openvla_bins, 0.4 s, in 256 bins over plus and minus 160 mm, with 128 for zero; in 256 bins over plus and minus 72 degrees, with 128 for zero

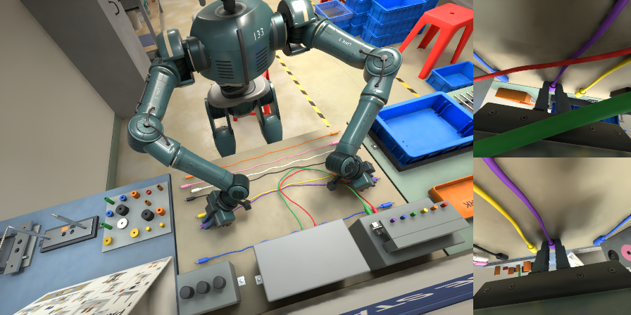R -103 229 742, -53 68 51, 40 73 -55, 12. L 468 75 749, 79 27 55, -11 -82 57, 13. Base. Camera 1538, -14 -55 -82

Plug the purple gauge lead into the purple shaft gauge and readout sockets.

126 119 125 128 127 126 0 124 117 125 129 130 131 0 128 128 128
